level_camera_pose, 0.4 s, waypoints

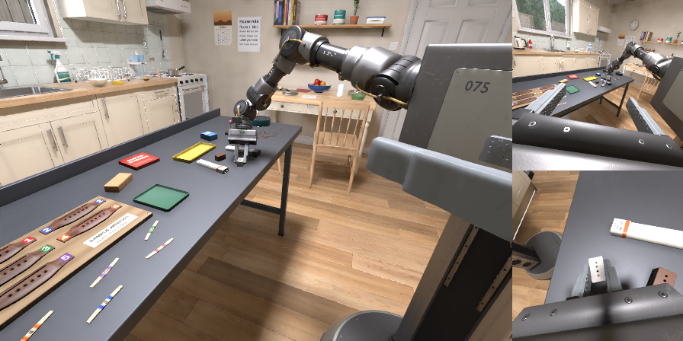R -51 382 862, -6 76 -64, -100 0 9, 23. L 134 59 149, -37 7 93, 93 9 37, 110. Camera 401, 1 44 90, 100 -2 0
R487596465494576436400500509023 L533515287463507593593509537110

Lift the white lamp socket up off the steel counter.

R487590465495577436400501509000 L531518292463507593593509537070
